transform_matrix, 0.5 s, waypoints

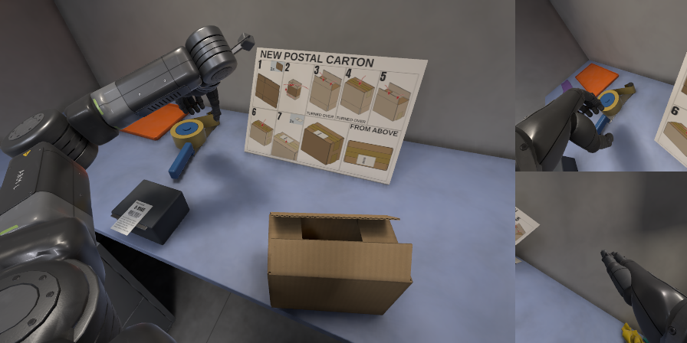R 560 -301 1113, 55 15 -82, 79 21 57, 30, tips 55 104 74, 26 144 96, 4 153 102, -17 142 101, -40 124 84. L 482 511 976, 16 10 -98, -12 -99 -12, 48, tips 15 -16 124, 21 -79 125, 4 -79 125, -13 -80 122, -27 -82 109. Base. Head 37 39. Camera 120 52 1304, 54 47 -70, 60 -80 -7
right matrix: -0.260 0.790 0.555 0.560 0.966 0.213 0.150 -0.301 0.000 0.575 -0.818 1.113; gripper: 0.030; thumb: 0.055 0.104 0.074; index: 0.026 0.144 0.096; middle: 0.004 0.153 0.102; ring: -0.017 0.142 0.101; little: -0.040 0.124 0.084
left matrix: 0.979 -0.118 0.164 0.482 -0.136 -0.985 0.104 0.511 0.150 -0.124 -0.981 0.976; gripper: 0.048; thumb: 0.015 -0.016 0.124; index: 0.021 -0.079 0.125; middle: 0.004 -0.079 0.125; ring: -0.013 -0.080 0.122; little: -0.027 -0.082 0.109
base: 0.000 0.000 0.000
head: 0.644 0.682

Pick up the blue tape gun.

right matrix: -0.260 0.790 0.555 0.560 0.966 0.213 0.150 -0.300 0.000 0.575 -0.818 1.113; ring: -0.018 0.144 0.098; little: -0.041 0.124 0.085
left matrix: 0.902 0.432 -0.003 0.447 0.432 -0.902 -0.004 0.615 -0.004 0.003 -1.000 0.905; gripper: 0.050; thumb: 0.015 -0.014 0.124; index: 0.021 -0.080 0.125; middle: 0.004 -0.080 0.125
base: 0.000 0.000 -0.001
head: 0.643 0.682
